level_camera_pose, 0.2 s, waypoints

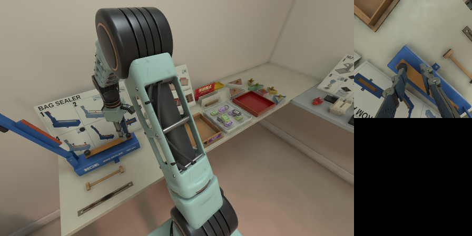R -260 536 473, -1 100 1, 1 1 -100, 32. Base. Camera 672, 0 68 74, 100 0 0
R435634368499600501501501400032 B500500500

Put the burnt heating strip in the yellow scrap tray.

R432635355499600501512501401032
